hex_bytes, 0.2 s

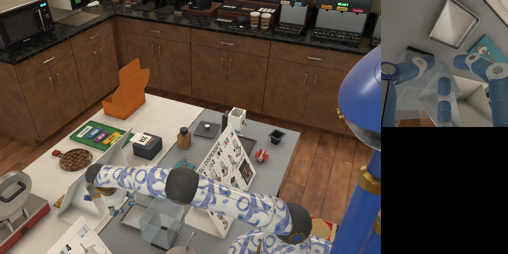R -267 964 831, 15 93 33, 36 -36 86, 28, tips 0 -22 146, 19 11 147, -19 11 147. Base. Camera 1924, -1 59 81, 100 2 0

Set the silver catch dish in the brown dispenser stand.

8917799DD81D7FA7FECD7800800800800800800800800800800800800
